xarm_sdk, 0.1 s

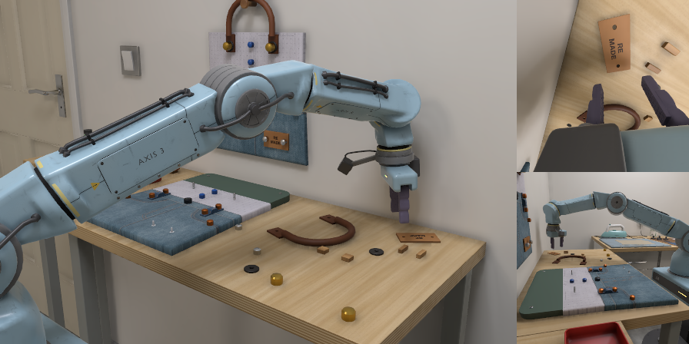R 726 -258 56, 6 -8 -100, -77 -64 1, 50. Camera -172 -667 393, 74 62 -27, 64 -77 -1
arm.set_servo_cartesian([726.3, -258.4, 55.8, 179.7, -5.5, -49.9])
arm.set_gripper_position(596)

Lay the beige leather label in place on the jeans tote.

arm.set_servo_cartesian([732.3, -272.4, 34.6, 180.2, -5.9, -51.6])
